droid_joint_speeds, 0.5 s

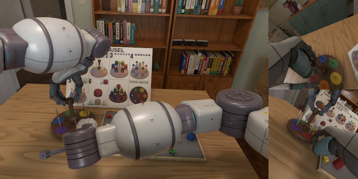R joints 118 -4 -95 100 29 -99 102, 671 313 8, 29 1 -96, 96 -1 29, 0, tips 44 96 117, 40 136 150, 8 50 80. L joints 150 44 -117 88 85 -110 142, 795 390 134, 0 0 -100, 26 -96 0, 25, tips 22 -34 153, 34 -78 155, 9 -80 154. Torso joints 279. Camera 181 204 530, 86 -10 -50, -10 -99 3

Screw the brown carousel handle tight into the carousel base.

[0.00, 0.00, 0.00, 0.00, 0.00, 0.00, 0.00, 1.00, 0.000, 0.000, 0.000, -0.001, 0.001, -0.002, 0.000, 0.000, 0.000, 0.08, 0.34, 0.03, 0.49, -0.57, 0.58, -1.12, 0.95, 0.001, -0.024, -0.007, -0.001, 0.015, -0.004, 0.000, 0.012, -0.006, 0.000]
